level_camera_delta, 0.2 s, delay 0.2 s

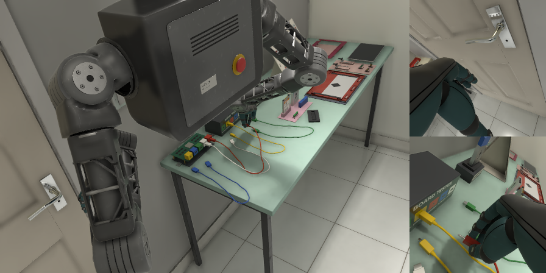R 69 869 1291, -7 100 6, 53 -1 85, 7, tips 15 35 124, 24 58 125, 7 57 125, -10 42 56. L -414 712 735, 1 100 0, 97 0 23, 96, tips 15 12 123, 21 -106 124, 4 -106 125, -13 -107 122. Base. Camera 949, -8 58 81, 99 14 0

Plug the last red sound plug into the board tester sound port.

R472514572501512500493t501512496i498493497m499494497r500500500 L500500500 B500500500
